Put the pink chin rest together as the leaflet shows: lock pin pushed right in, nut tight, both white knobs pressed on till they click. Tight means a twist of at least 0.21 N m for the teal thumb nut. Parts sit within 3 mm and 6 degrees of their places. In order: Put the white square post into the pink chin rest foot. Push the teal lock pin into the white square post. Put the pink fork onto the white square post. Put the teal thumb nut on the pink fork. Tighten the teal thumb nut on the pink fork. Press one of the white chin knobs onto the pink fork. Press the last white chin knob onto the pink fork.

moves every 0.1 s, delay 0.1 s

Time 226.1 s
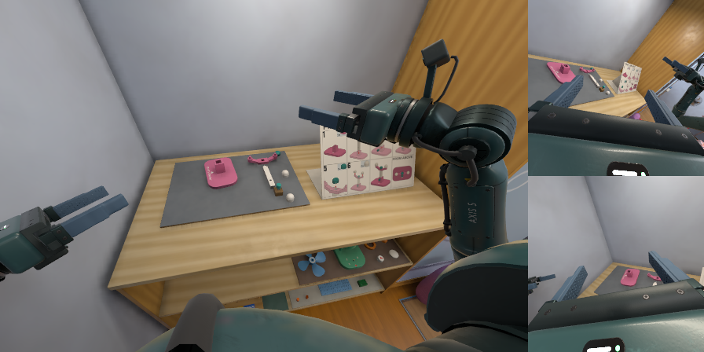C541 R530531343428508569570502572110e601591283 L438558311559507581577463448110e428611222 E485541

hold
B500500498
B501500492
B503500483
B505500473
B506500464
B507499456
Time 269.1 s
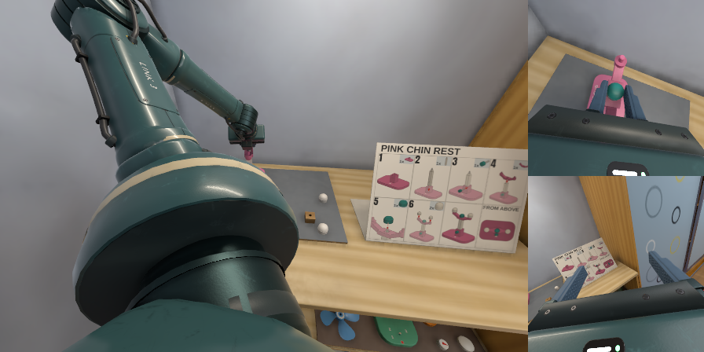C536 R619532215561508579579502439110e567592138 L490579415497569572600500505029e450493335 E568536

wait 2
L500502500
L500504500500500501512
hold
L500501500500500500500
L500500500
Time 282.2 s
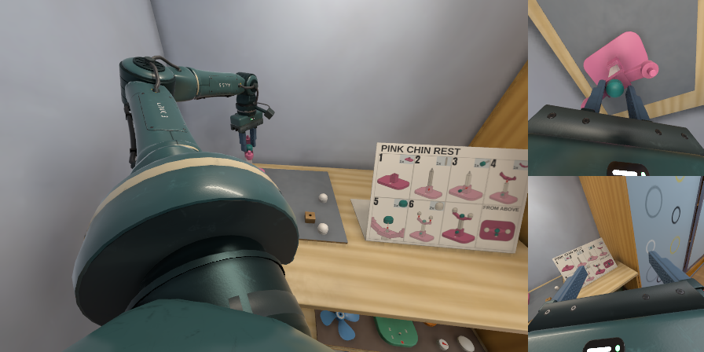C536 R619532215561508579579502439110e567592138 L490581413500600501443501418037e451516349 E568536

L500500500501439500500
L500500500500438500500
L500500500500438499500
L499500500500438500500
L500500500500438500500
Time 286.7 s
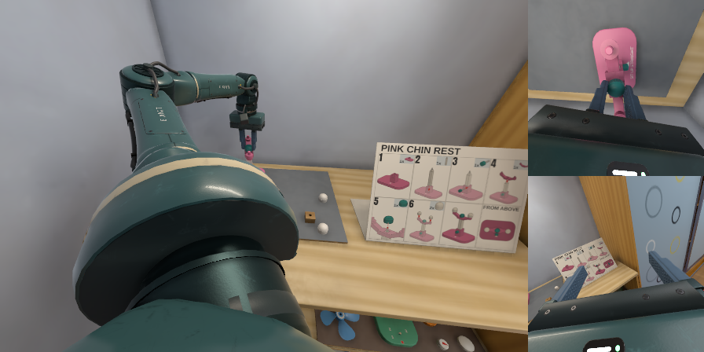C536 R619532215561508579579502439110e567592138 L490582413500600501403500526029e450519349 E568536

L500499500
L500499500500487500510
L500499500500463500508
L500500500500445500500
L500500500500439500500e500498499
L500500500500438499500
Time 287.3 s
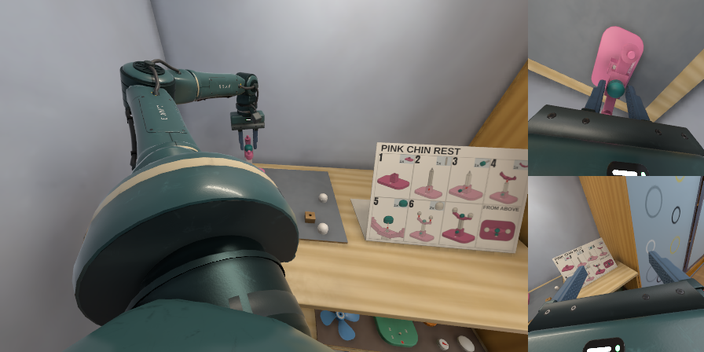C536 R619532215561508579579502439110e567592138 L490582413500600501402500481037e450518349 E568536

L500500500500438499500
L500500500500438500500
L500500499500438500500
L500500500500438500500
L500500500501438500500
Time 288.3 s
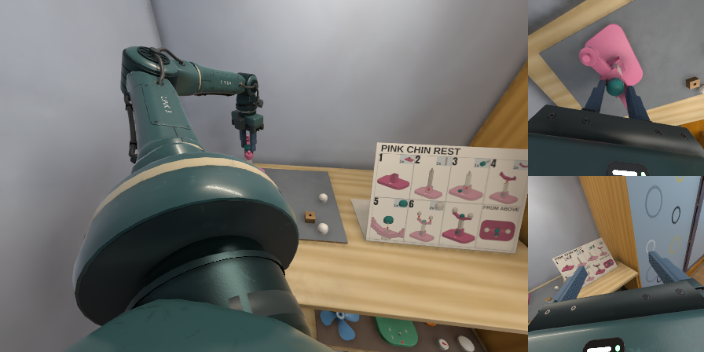C536 R619532215561508579579502439110e567593138 L490582413500600501581501442037e453513349 E568536

L500500500501438500500
L500500500501439500500e503493499
L500500500500438500500
L499500500500438500500
L499500500500438500500
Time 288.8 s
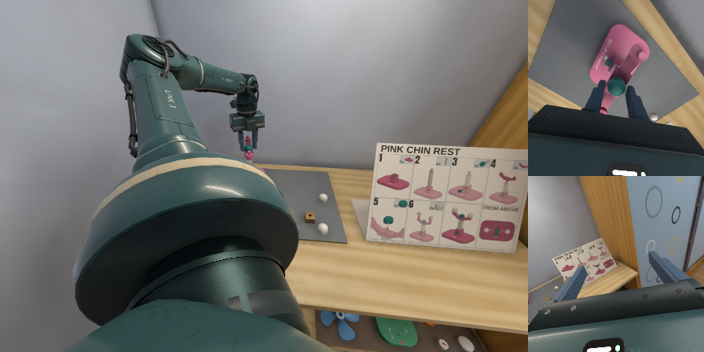C536 R619532215561508579579502439110e567593138 L490582413500600501588500548037e455509348 E568536

L500500500500438500500
L500500500500437500500
L500500500500438500500
L500500500500438500500
L500500500500465500463
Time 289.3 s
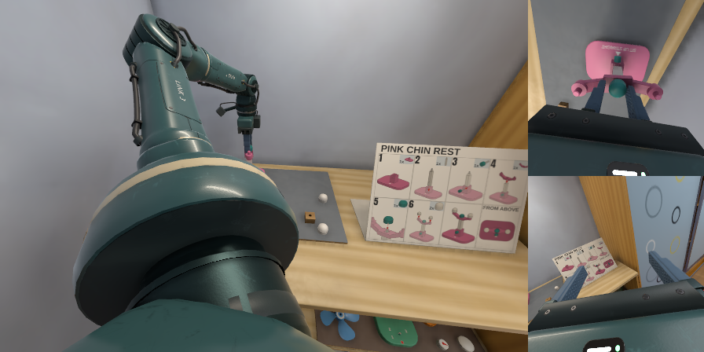C536 R619532215561508579579502439110e567593138 L490582413500600501496499600037e460503348 E568536

L500500500500512500500
L500500500500548500500
L500500500500561500500
L501500499500563500500
L501500499500562500500
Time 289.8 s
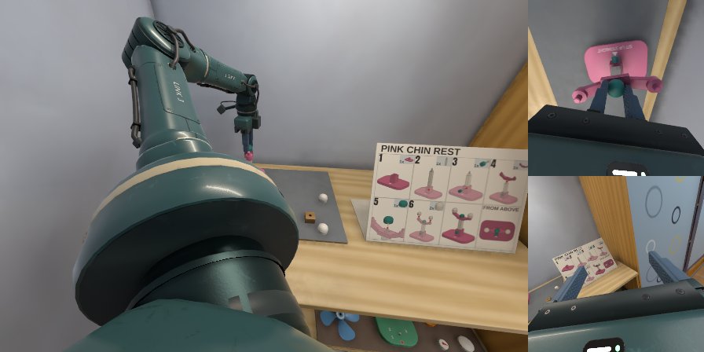C536 R619532215561508579579502439110e567593138 L490582413499600501540499592027e459504348 E568536

L501500499499562500500
L501500500499562500500
L500500499499562499500e490514501
L500500499499562499500
L501500499499562499500
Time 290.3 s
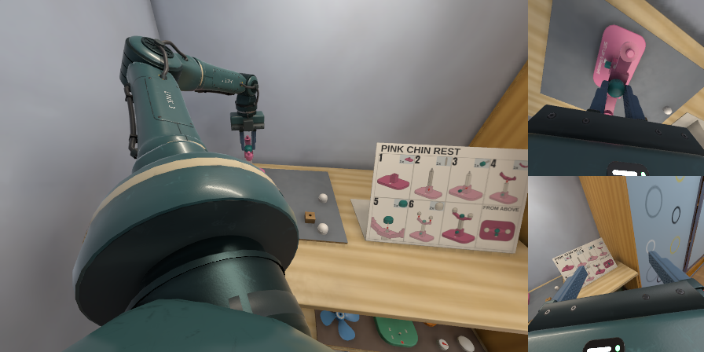C536 R619532215561508579579502439110e567592138 L489582413500600501600500505027e454509348 E568536

L501500499499562500500
L501500499499562500500
L501500499499562499500
L501500499499563499500
L501500499499562499500
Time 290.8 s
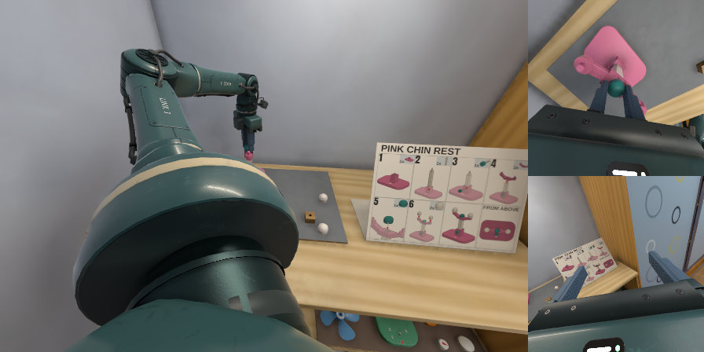C536 R619532215561508579579502439110e567592138 L490582413499600502549502413027e452514349 E568536

L501500499499562500500
L501500499498562500500
L501500499498562500500
L500500499499562500500
L499500499499562501500
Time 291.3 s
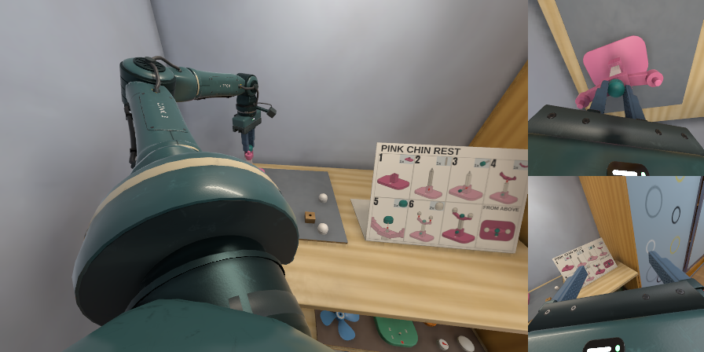C536 R619532215561508579579502439110e567592138 L490582413500600502443501418027e450517349 E568536

L500500499499562501500
L500500499499561501500
L499500499499562501500
L499500500499549501500
L500499500500525500500
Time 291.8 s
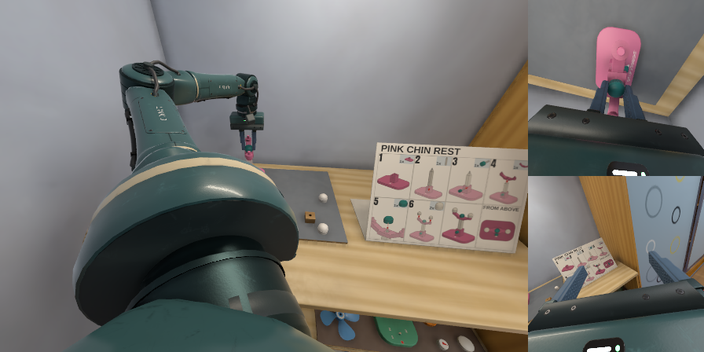C536 R619532215561508579579502439110e567592138 L490582413500600501401500514027e450519349 E568536

L500499500500507500500
hold
hold
L500500500500476500510e499502500
L500500500500452500500
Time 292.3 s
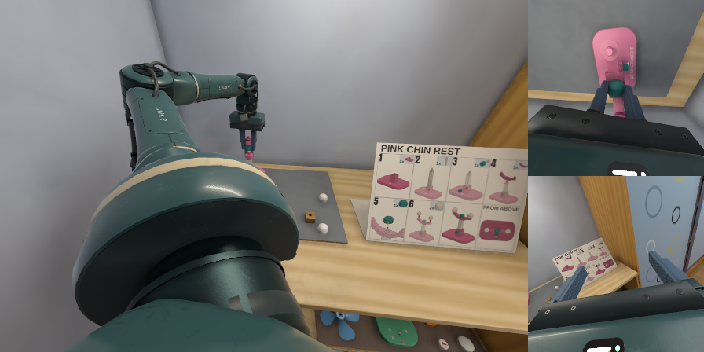C536 R619532215561508579579502439110e567592138 L490582413500600501403500526027e450519349 E568536

L500500500500440500500
L500500500500440500500
L499500500500440500500
L500500500500440499500
L500500500501440499500
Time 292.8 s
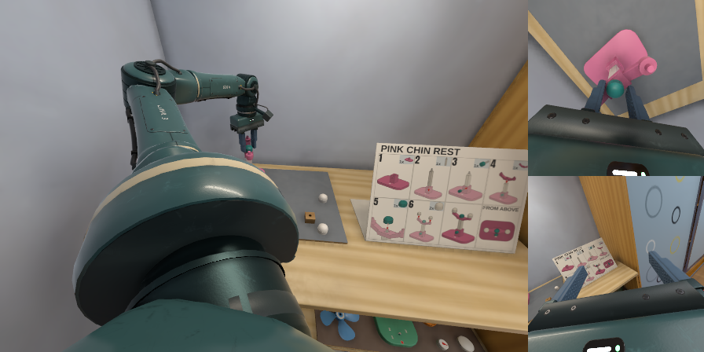C536 R619533215561508579579502439110e567593138 L490583413500600501432500427037e450518349 E568536

L500500500500440500500
L500500500500440500500
L500500500500440500500e501497499
L500500499501440500500
L500500500500440500500
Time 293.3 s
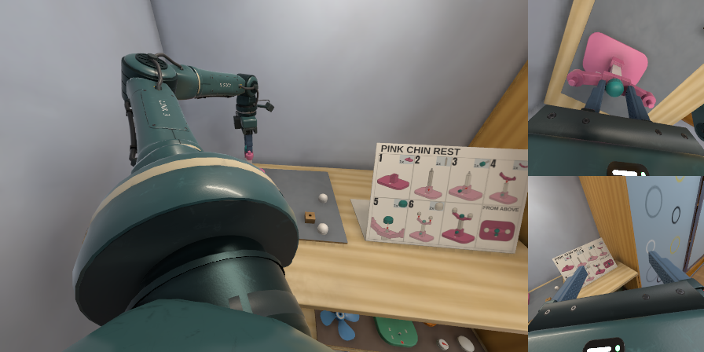C536 R619532215561508579579502439110e567593138 L490582413500600501533501406037e451515349 E568536

L500500500500440500500
L500500500500440500500
L500500500501440500500
L500499500501441500500
L500500500500440499500
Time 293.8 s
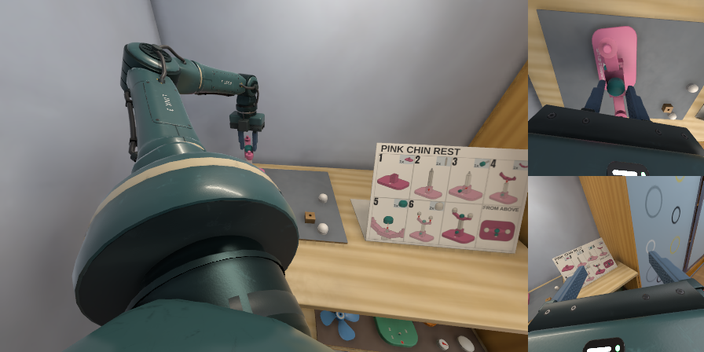C536 R619532215561508579579502439110e567593138 L490582413500600501599501484037e453511349 E568536

L500500500500440499500
L499500500500440500500e505493499
L500500500500440500500
L500501500500440500500
L499500500500440500500
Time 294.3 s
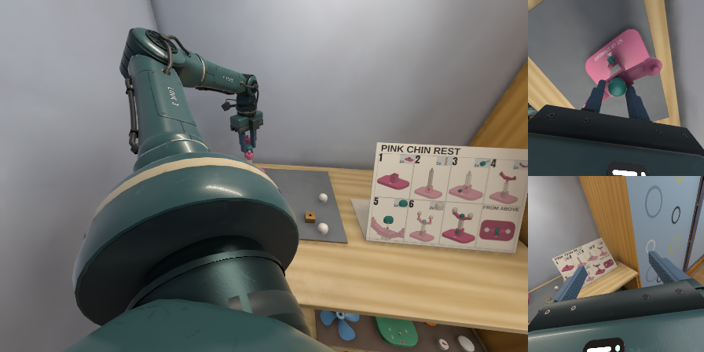C536 R619532215561508579579502439110e567592138 L490582413500600501560499580037e456507348 E568536

L499500499500440500500
L500500500500440500500
L500500500500440500500
L500500500500444500463e510491499
L499500500500464500500
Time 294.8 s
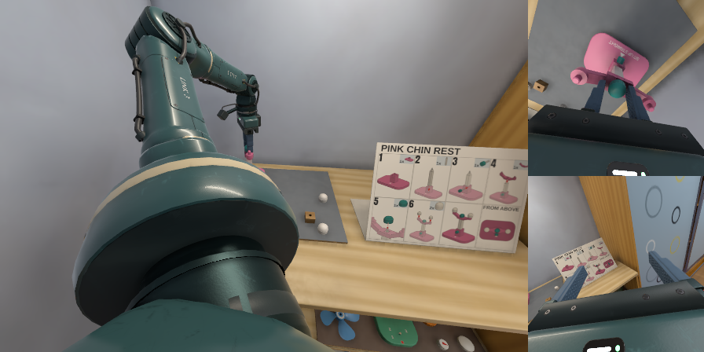C536 R619532215561508579579502439110e567592138 L490582413500600501458499591037e462501348 E568536

L500500500500486500500
hold
L500500500500500500500
hold
hold
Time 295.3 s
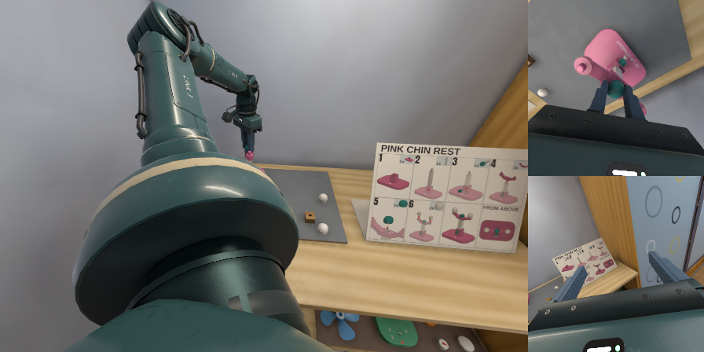C536 R619532215561508579579502439110e567593138 L490582413500600501440499580027e464500348 E568536

hold
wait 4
L500500500500522500500
L500501500500545500500
L500501500500556500500
L501500500500556500500
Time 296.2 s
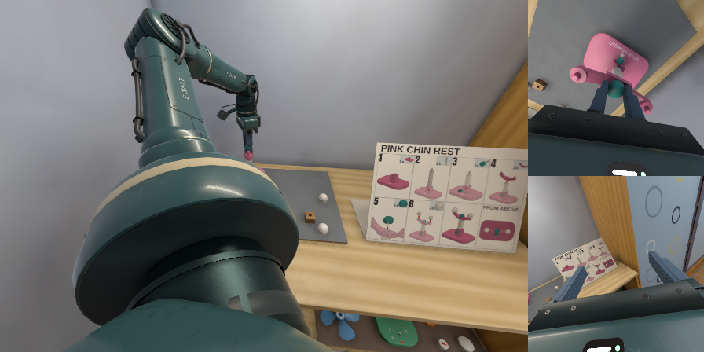C536 R619532215561508579579502439110e567593138 L490582413500600501476499597027e462501348 E568536

L501500499500556500500
L501500499499556500500
L501500499499556500500
L501500499499556500500
L500500499499556500500
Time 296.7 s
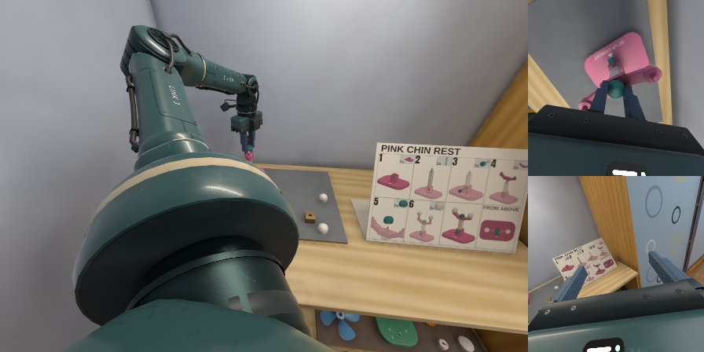C536 R619532215561508579579502439110e567593137 L490582413499600502569499572027e457506348 E568536

L500500499499557500500
L500500498499556500500
L500500498499556500500
L500500498499556500500
L500500498499556500500
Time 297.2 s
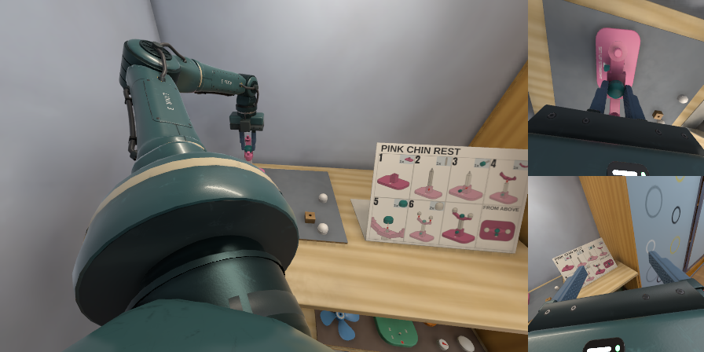C536 R619532215561508579579502439110e567593137 L490583413500600502598501480027e454510348 E568536

L500500498498555500500
L500500498498556501500
L500500499499557500500e496509501
L500500499499556500500
L500500499499556500500
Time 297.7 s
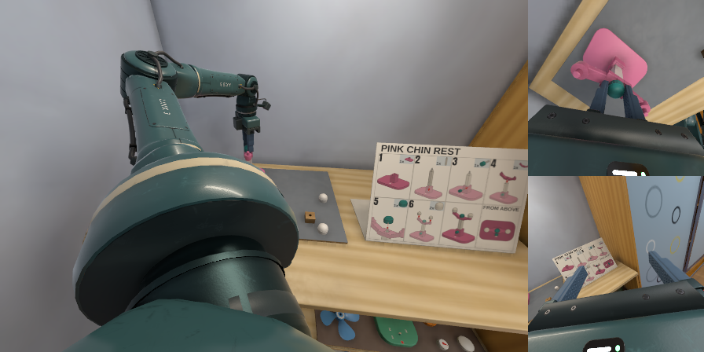C536 R619532215561508579579502439110e567592138 L490583413500600502535502406027e452514349 E568536

L500500499499554500500
L500500499499542500500
L500500499499529500500
L500500499499522500500
L499500499499521500500
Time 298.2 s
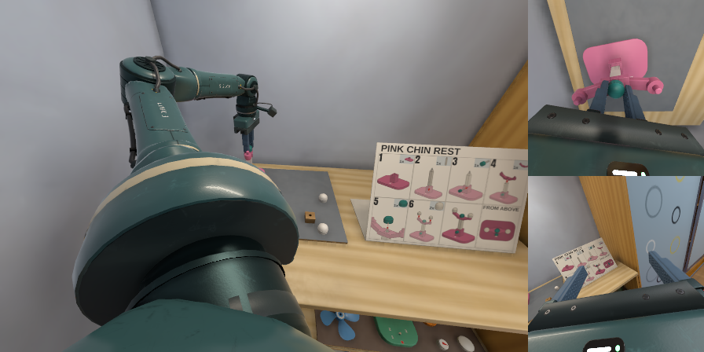C536 R619532215561508579579502439110e567592138 L490583413500600502462502408027e450516349 E568536

L499500499499521500500
L499500500499520501500
L499500500499516501500
L499500500500511500500
L500500500500495500500
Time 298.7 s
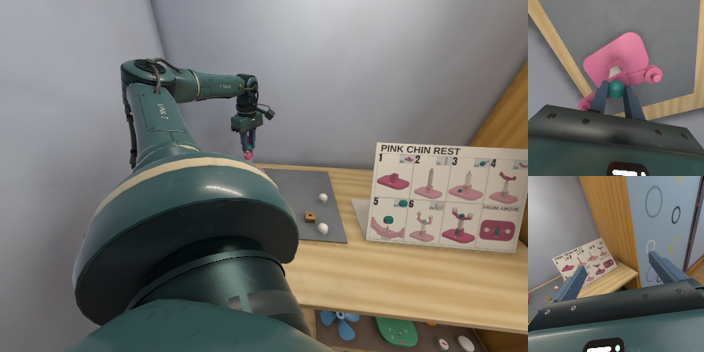C536 R619532215561508579579502439110e567592138 L490583413500600501435501424027e450517349 E568536

L500500500500492500500
hold
hold
hold
L500500500500506500500
L500500500500511500500
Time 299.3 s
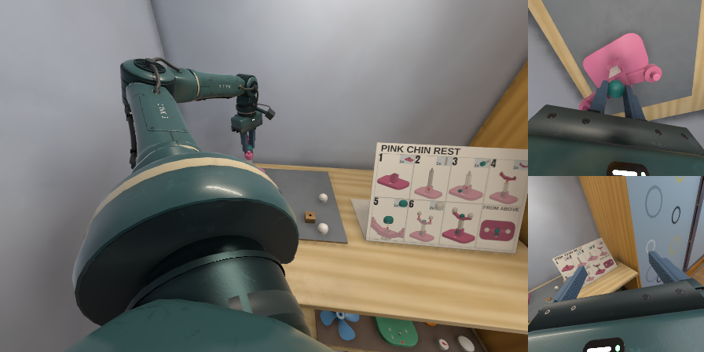C536 R619532215561508579579502439110e567592138 L490583413500600501439501421027e450517349 E568536

L500500500500508500500
hold
L500500500500502500500
hold
L500500500500502500510
L500500500500500500500
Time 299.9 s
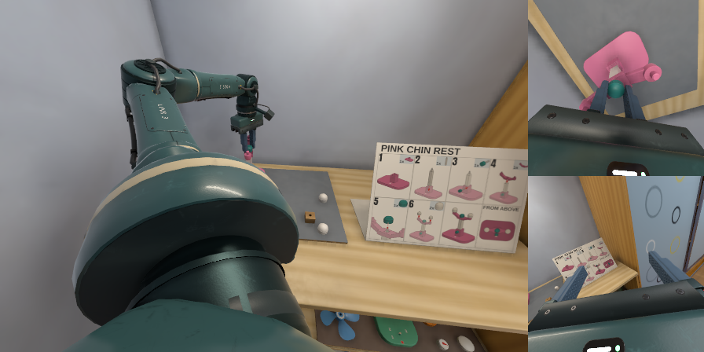C536 R619532215561508579579502439110e567592138 L490583413500600501432501426027e450517349 E568536

L500500500500499500500
hold
hold
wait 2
L500484500
L503471500
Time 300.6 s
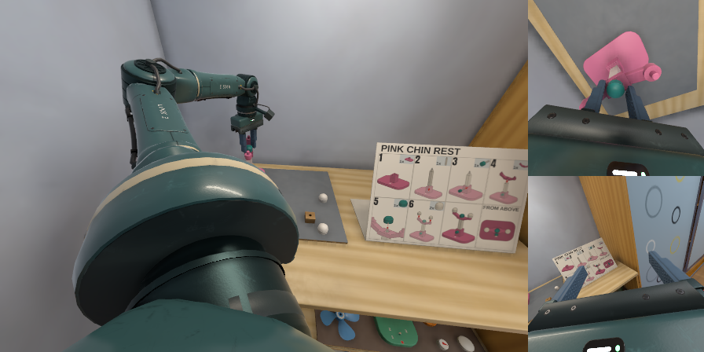C536 R619532215561508579579502439110e567592138 L490582413500600501433501426037e450517349 E568536

L524474498500502498500
L547489495499505496500
L562505492499507494500
L563513490499506492517
L564517486498505491500
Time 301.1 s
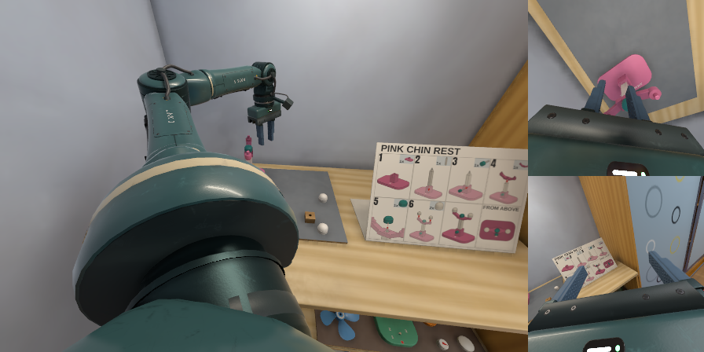C536 R619532215561508579579502439110e567592138 L509575410507600500428505431037e455522353 E568536

L563517484497503490500
L562518481496501489500
L562518479495499487500
L560521476493496485500
L558525474491492483500
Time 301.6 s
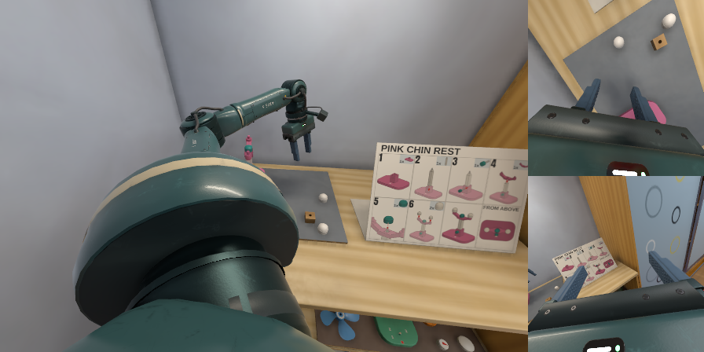C536 R619532215561508579579502439110e567592138 L538584402523597493427513432054e468544359 E568536

L548533474486485481500e499513498
L537541477481478480500
L518545484479475484500
L502543491481476488500
L494533496486481493500
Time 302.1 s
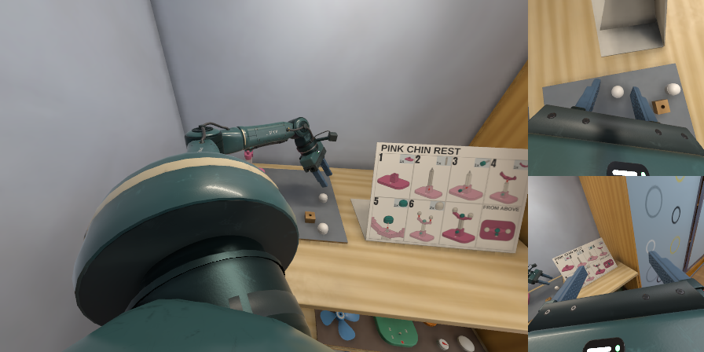C536 R619532215561508579579502439110e567592138 L561604390558580481459509409054e468552358 E568536

L493521498491488497500
L495510500
L498504501499498499500
hold
hold
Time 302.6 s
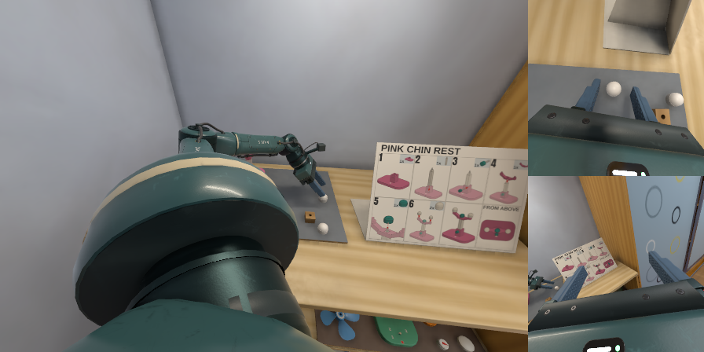C536 R619532215561508579579502439110e567592138 L559612389565574482473500404054e464551357 E568536

hold
L502508499500501501500
L505516498
L507519497
L505517498
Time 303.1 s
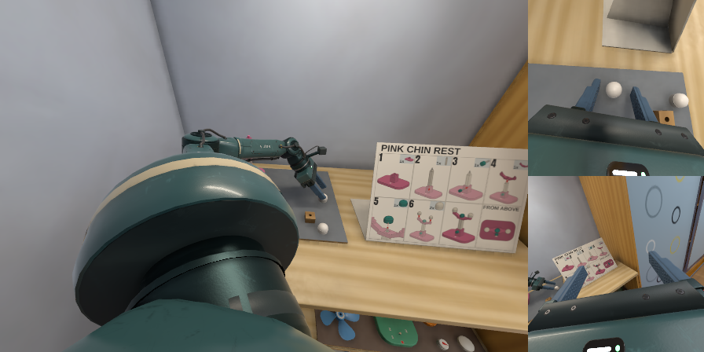C536 R619532215561508579579502439110e567592138 L560616389564575482472500404054e465554356 E568536

L504512499
L502509500500500500460
L501505500500500500460
L500503500500500500460
L500501500500500500460
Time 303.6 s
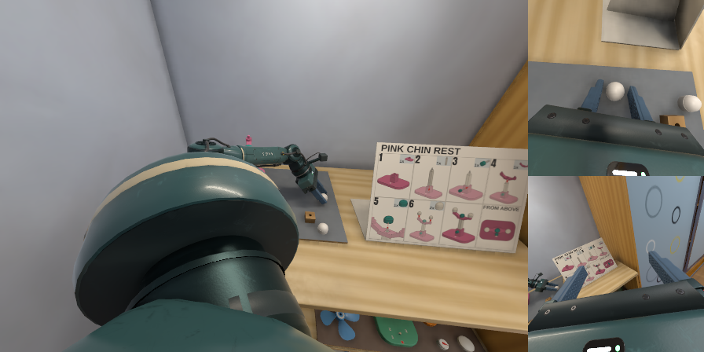C536 R619532215561508579579502439110e567592138 L561621388564575481472500404044e468560356 E568536

L500500500500500500465
hold
L500500500
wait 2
L500486500
L503471501500500498500
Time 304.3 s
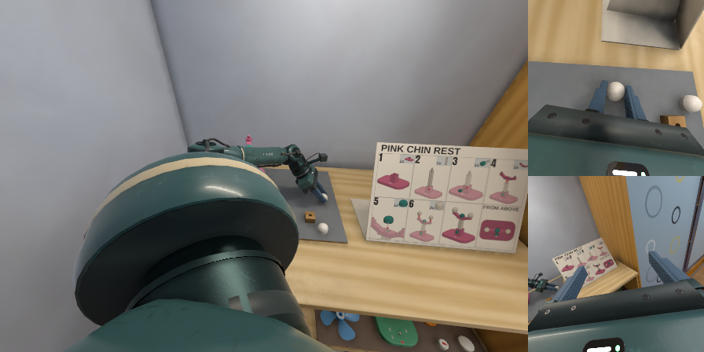C536 R619532215561508579579502439110e567592138 L561621388564575481472500404030e468560356 E568536

L518455505502498488500
L532447509504495477500
L537441516505491471500
L532439521506488470500
L523439527506485471500
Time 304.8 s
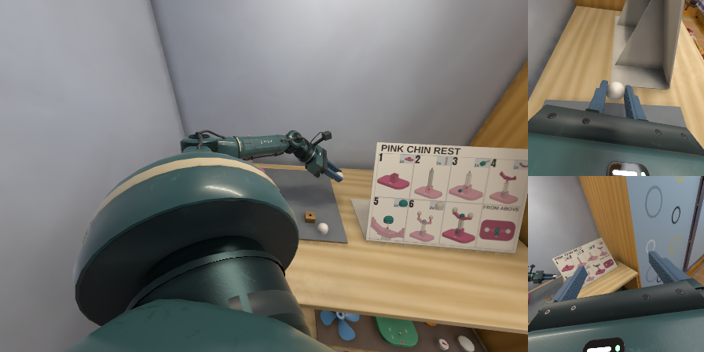C536 R619532215561508579579502439110e567592138 L572599392583556490480511403030e465556356 E568536

L514439532506482472500
L503441538506479474500
L492444542505476477500
L480449545503474480500
L470455547501473482500
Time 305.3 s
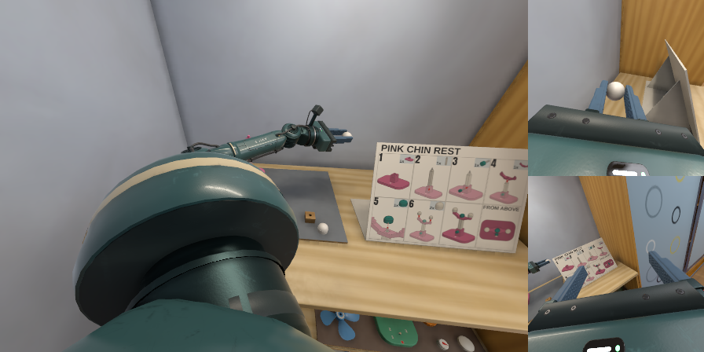C536 R619532215561508579579502439110e567592138 L576565412595507529527521406030e462563353 E568536

L461465546499472486500
L455473544497472489500e481469501
L453482537495474493500e483472500
L452491532493476496500e485483497
L448499529490477499500e484490494
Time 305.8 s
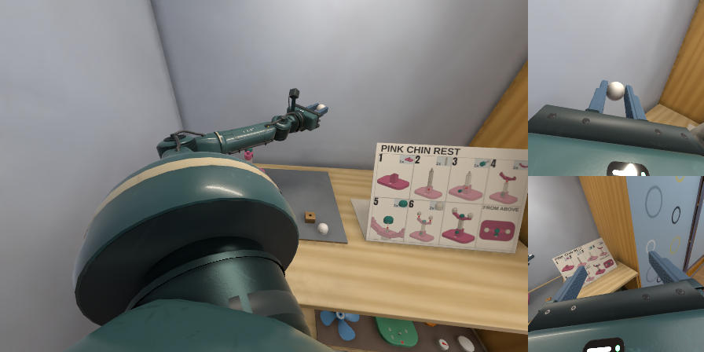C536 R619532215561507579579502439110e567592138 L554550434571492570571508430030e454555352 E568536

L442505526487477501500e483498491
L436512520484478503500e481507487
L433519512481480505500e481515484
L435524501478484508500e483520482
L440528489475489510500e485520482
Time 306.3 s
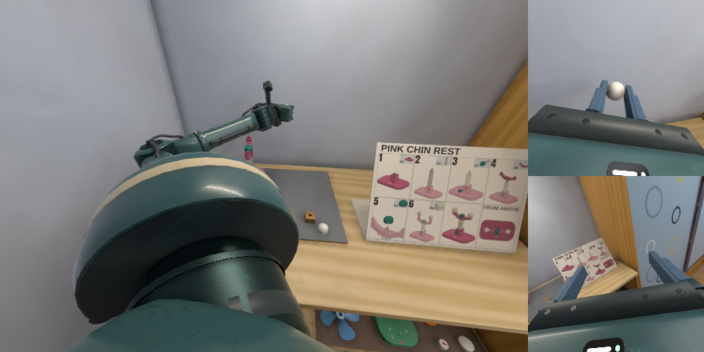C536 R619532215561508579579502439110e567592138 L522555444539517591592497461030e445555346 E568536

L443530477473494511500e483516480
L449528466472500512500e484515480
L457523458474506512500e484510481
L467516456478510510500
L476510462483510508500
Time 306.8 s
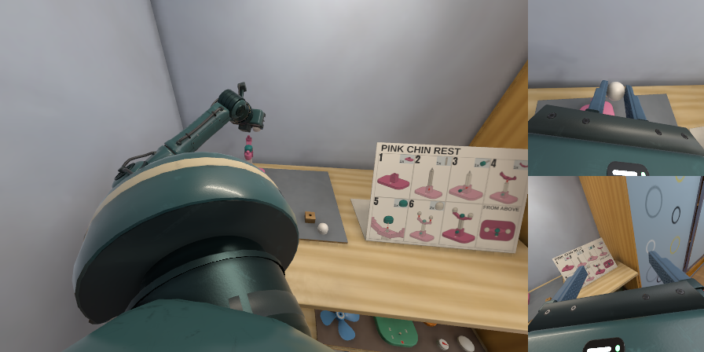C536 R619532215561507579579502439110e567592138 L496568428529562573593500464030e436564336 E568536

L484505472488508506500
L491503483493506504500e499504496
L497501493
hold
hold
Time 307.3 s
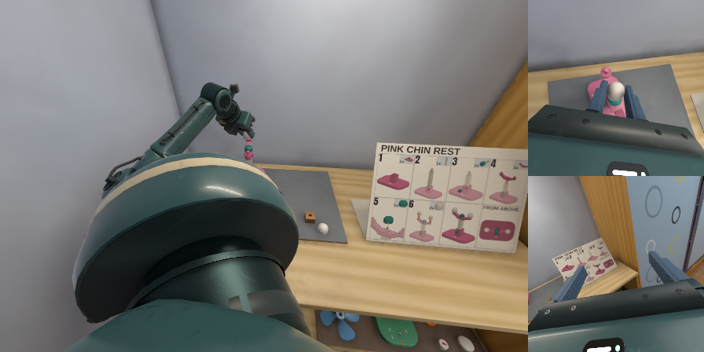C536 R619532215561508579579502439110e567592138 L490570417531574559589500454030e433565332 E568536

L500500500
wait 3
L500501510
L500501520
L500501525
L500501524
